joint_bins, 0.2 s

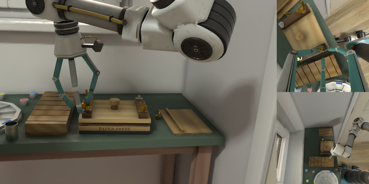R joints 20 50 -61 139 32 -104 -60, 350 -207 80, 12 -13 -98, -65 74 -18, 41, tips 0 -24 199, 25 14 200, -25 15 200. Torso joints 443. Base. Camera -451 -381 380, 95 2 -30, 4 -100 5

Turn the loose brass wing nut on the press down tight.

121 133 125 136 122 129 132 66 128 126 128 128 128 128 128 128 128 128 128 128 128
